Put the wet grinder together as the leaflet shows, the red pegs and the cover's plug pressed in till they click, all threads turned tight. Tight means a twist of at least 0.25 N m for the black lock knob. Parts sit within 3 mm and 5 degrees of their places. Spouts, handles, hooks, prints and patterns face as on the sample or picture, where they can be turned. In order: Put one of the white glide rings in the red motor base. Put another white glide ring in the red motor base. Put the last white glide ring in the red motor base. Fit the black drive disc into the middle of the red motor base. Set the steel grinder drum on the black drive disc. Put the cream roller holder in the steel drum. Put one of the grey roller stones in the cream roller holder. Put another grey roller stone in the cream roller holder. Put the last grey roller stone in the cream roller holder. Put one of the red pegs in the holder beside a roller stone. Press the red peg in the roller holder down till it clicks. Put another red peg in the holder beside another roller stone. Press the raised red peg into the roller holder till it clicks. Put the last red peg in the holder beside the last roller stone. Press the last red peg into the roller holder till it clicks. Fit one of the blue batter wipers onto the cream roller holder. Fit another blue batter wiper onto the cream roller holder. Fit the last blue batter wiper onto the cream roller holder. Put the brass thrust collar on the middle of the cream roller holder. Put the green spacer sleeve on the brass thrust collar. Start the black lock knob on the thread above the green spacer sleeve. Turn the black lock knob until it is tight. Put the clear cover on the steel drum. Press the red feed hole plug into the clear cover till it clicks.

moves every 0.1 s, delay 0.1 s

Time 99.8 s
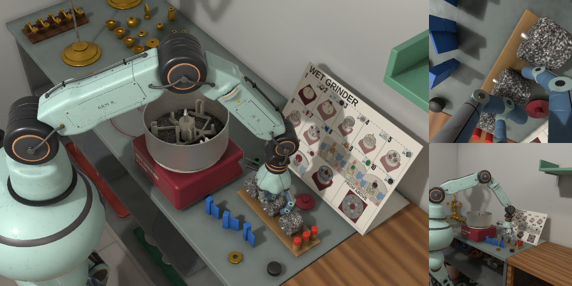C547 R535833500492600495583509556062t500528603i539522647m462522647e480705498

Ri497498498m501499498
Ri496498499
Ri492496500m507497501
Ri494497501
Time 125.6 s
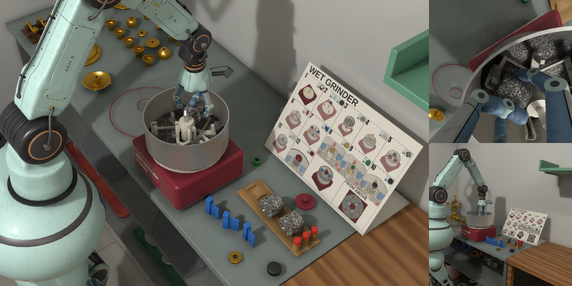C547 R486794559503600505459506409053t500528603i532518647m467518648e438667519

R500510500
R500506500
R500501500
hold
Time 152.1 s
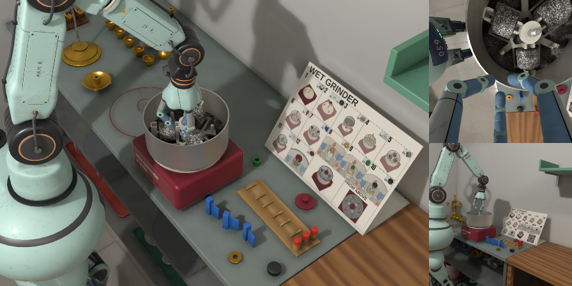C547 R478774516491600500599509494023t500483646i518511645m482510645e420653497

R539509467499506497500t500497501
R541514471499506497500
R543518475499505497500
R543521481499505497500
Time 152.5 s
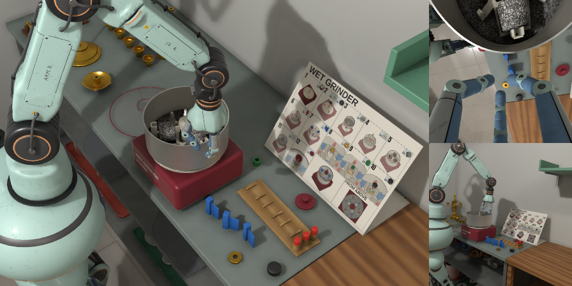C547 R495779502494600499599506485023t500481646i517510647m483510647e431657495

R544524484499505497500
R544525486499505497500
R544526487499506497500
R544526487499506497500
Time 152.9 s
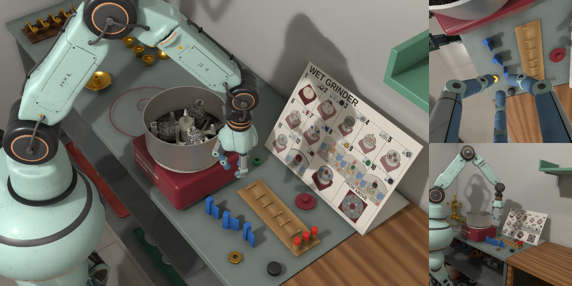C547 R514789495497600499597503477023t500480646i517510647m483510647e448666494

R544526487500505497500
R544526487500505496500
R545526487500505496500
R545525487499505497500
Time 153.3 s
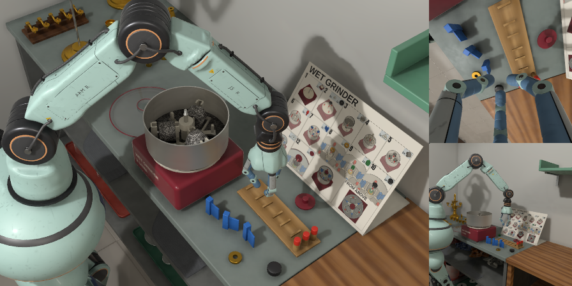C547 R533800489500600498595499469023t500480646i517510647m483510647e463679491

R544526487499505497500
R544526487500505497500
R543525487500505497500
R540524488500505497500
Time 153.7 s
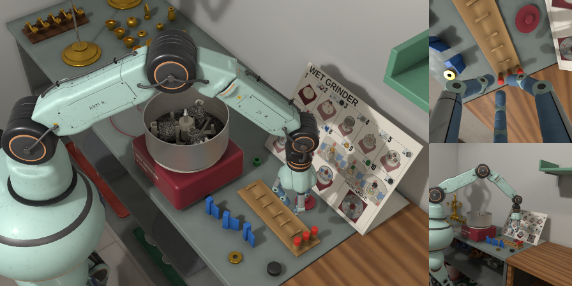C547 R552811482503600498592496462023t500480646i517510647m483510647e476696488

R534522491500504497500
R522518495500503497500
R510514498
R503507500
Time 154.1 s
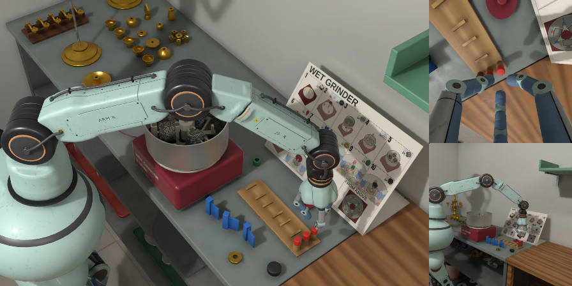C547 R564820478506600497590494457023t500480646i517510647m483510647e484713485

hold
hold
hold
R500509501
R500517501
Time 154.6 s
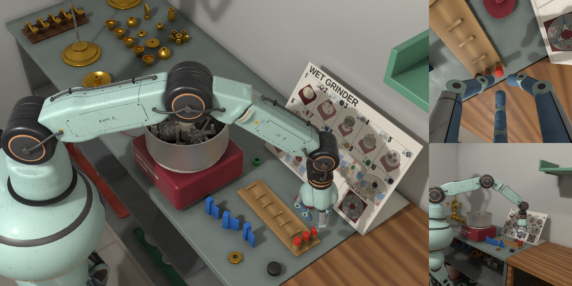C547 R564821478507600497590493457023t500480646i517510647m483510647e485714485

R500519501
R501516501499500500500
R500515500
R500512500
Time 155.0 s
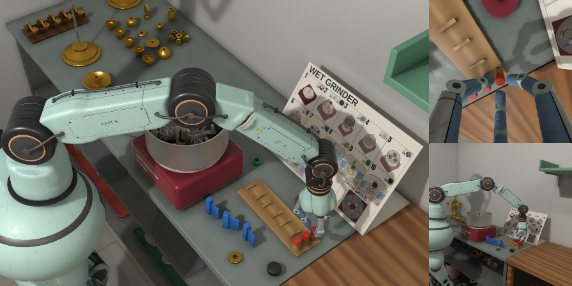C547 R564828479506600497590493457023t500480646i517510647m483510647e486719485

R500507500
R500502500
hold
R500500500
Rt500504501i495497500m505497500
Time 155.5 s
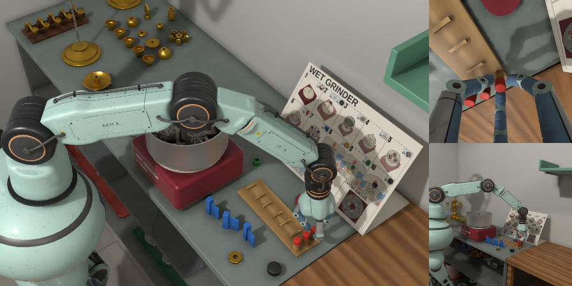C547 R564832479506600497590493457023t500480646i517510647m483510647e487722485

hold
Rt500505500i495497500m505497500
Rt500506499i495497499m505497499
Rt500505498i494496497m506497497
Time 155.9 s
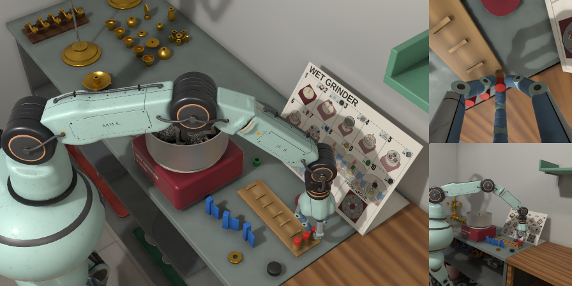C547 R564832479506600497590493457015t500484647i513508648m487508647e487722485

Rt500510495i487492492m513492492
Rt500516491i480488486m520488486
Rt500516491i479488486m520488486
Rm519488487
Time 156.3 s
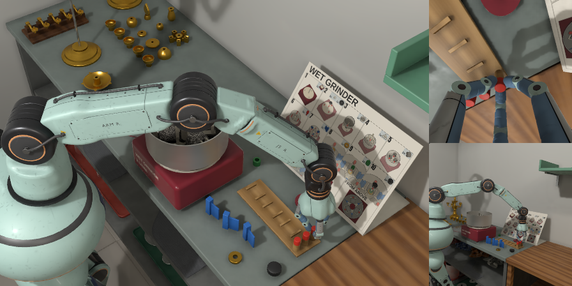C547 R564832479506600497590493457012t500486647i512507647m489507646e487722485

hold
Ri480489487
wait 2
R500492500
R500483500
R500475500
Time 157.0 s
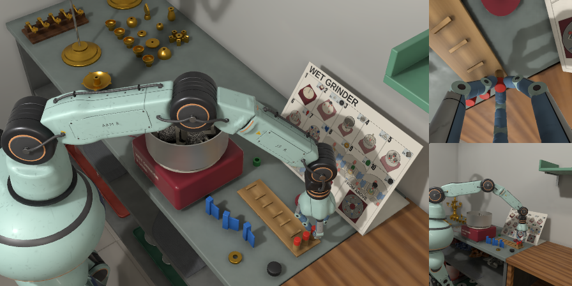C547 R564830479506600497590493457011t500486646i511507647m489507646e486721485

R499471500500502500500
R499462501500504500500
R496456502500505501500
R488455507500506501500
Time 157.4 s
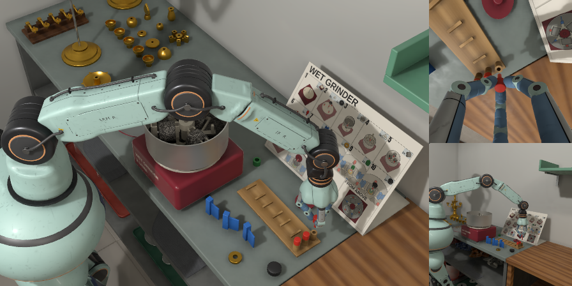C547 R564817479506600496589493454011t500486646i511507647m489507646e484712485

R478461513500507500500
R470467518500507500500
R465472521500506501500
R463475522500506501500
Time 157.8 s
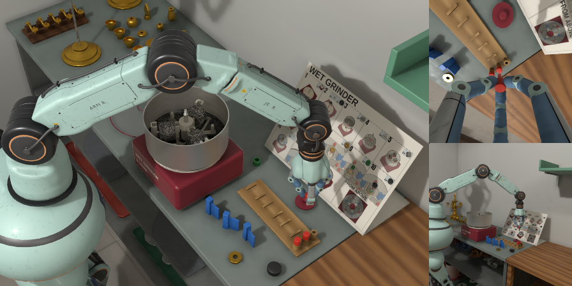C547 R555800484506600496584492446011t500486646i511507647m489507646e475694489

R462475523500506501500
R462475523500506501500
R463476523500506501500
R463476523500507501500
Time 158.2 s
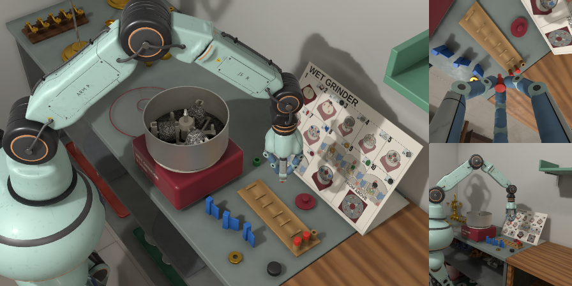C547 R539788494506600495579492439011t500486646i511507646m489507646e462678494

R462475523500507501500
R462476523500506501500
R461478524501506501500
R460483524501506501500
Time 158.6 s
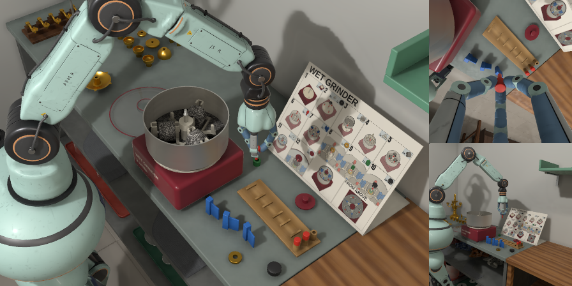C547 R523778504505600494572492431011t500486646i511507646m489507646e447666498

R459489525500506501500
R458495526500506501500
R459500525500506501500
R464506522500506501500
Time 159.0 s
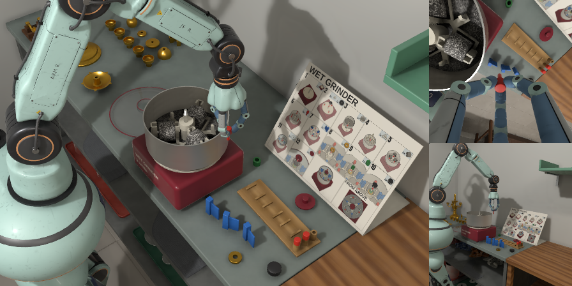C547 R505772516504600494565493425011t500486646i511507646m489507646e433659500

R471511518500506501500
R483513511500504500500
R493512504500502500500
R499508500501501501500
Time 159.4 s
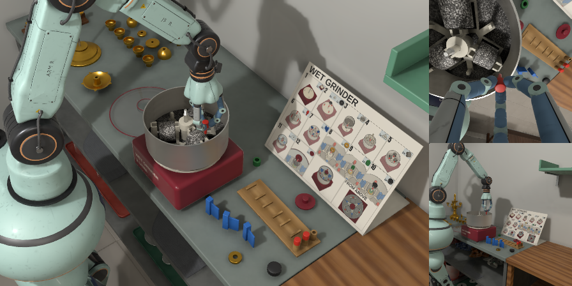C547 R492776524504600493559492420011t500486646i511507646m489507646e428657502

hold
hold
hold
R501507501501500500500t500518490i477486484m521486485
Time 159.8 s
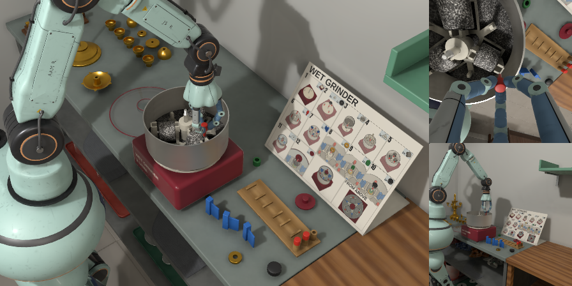C547 R492778524503600494559493419011t500486646i511507646m489507646e429657502

R501513501503500500500t500520488i475485481m524485482
R501514500
R501511499502500500500
R500509499502500501500
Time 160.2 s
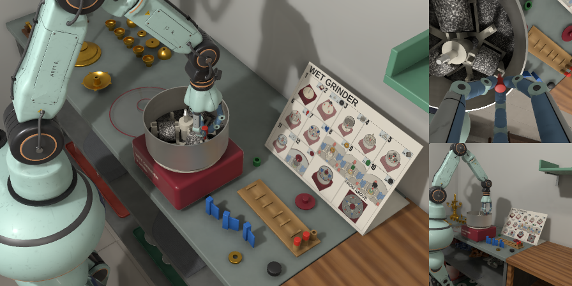C547 R492782524503600497559496419011t500486646i511507646m489507646e432658503

R501507499503500502500
R501507499503500502500
R501509499503500502500
R500511500
